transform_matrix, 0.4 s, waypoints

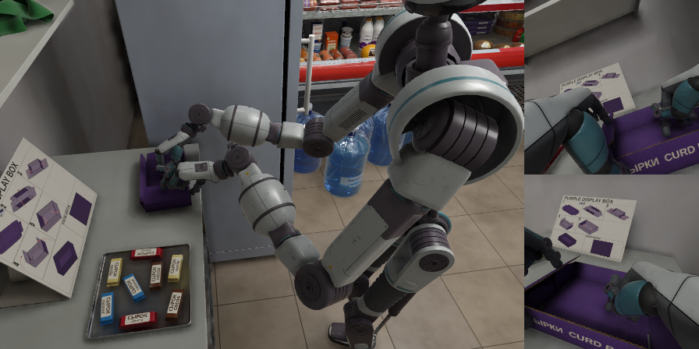R 778 -148 17, -5 46 -89, 92 36 13, 0, tips 51 99 105, 29 70 155, 8 43 95. L 706 -35 69, 56 -2 -83, -76 -40 -51, 58, tips 24 -1 153, 21 -105 154, 9 -54 91. Base. Camera 276 881 948, 12 -75 -65, -99 -15 -1
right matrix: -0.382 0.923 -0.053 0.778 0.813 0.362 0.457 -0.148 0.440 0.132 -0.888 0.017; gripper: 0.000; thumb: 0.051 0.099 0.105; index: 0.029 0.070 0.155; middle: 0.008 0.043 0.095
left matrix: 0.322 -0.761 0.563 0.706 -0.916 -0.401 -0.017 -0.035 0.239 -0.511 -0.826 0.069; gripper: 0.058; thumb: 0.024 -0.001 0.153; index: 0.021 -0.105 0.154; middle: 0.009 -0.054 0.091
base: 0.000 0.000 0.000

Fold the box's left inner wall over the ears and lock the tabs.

right matrix: -0.372 0.925 -0.075 0.776 0.821 0.366 0.439 -0.149 0.434 0.102 -0.895 -0.002; thumb: 0.048 0.100 0.105; index: 0.028 0.067 0.154
left matrix: 0.494 -0.622 0.607 0.699 -0.823 -0.560 0.095 -0.018 0.281 -0.547 -0.789 0.067; gripper: 0.043; thumb: 0.021 -0.009 0.154; index: 0.021 -0.105 0.155; middle: 0.009 -0.054 0.090
